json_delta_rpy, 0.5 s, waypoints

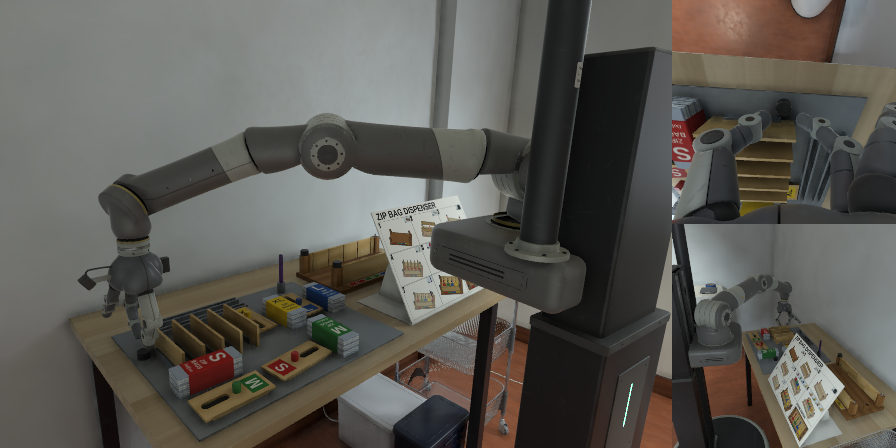R 478 641 61, 0 0 -100, 98 19 0, 34, tips 0 -30 176, 30 125 157, 0 27 178, -30 124 157. Base. Camera -404 749 493, 81 -54 -24, -55 -84 2

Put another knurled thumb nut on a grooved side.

{"arm": {"position": {"x": 1.1, "y": 0.0, "z": -32.0}, "rotation": {"roll": -0.3, "pitch": -0.2, "yaw": -0.7}, "thumb": {"thumb_x": 0.0, "thumb_y": 0.1, "thumb_z": -0.2}, "index": {"index_x": 0.0, "index_y": 0.3, "index_z": -0.1}, "middle": {"middle_x": 0.0, "middle_y": -0.1, "middle_z": 0.1}, "ring": {"ring_x": 0.0, "ring_y": 0.0, "ring_z": -0.1}}}
